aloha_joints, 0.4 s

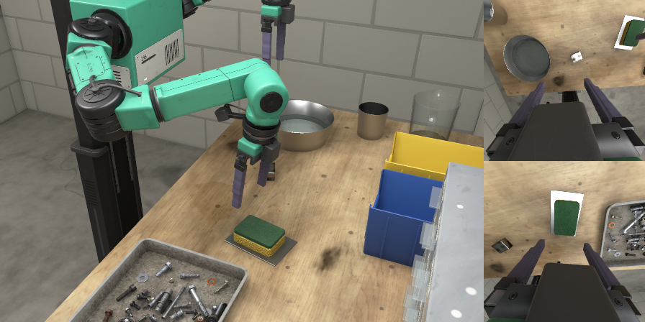R joints 72 52 -63 91 85 -107 49, 490 -279 1027, -14 3 -99, -21 -98 0, 80. L joints 119 25 -89 100 118 -98 77, 424 20 1186, 0 0 -100, 0 -100 0, 80. Torso joints 828. Camera 795 -1027 1620, -33 77 -54, 92 40 0
[2.074, 0.430, -1.561, 1.744, 2.062, -1.703, 1.349, 1.00, 1.255, 0.900, -1.108, 1.581, 1.484, -1.874, 0.853, 1.00, 0.828]

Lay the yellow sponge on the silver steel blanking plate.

done
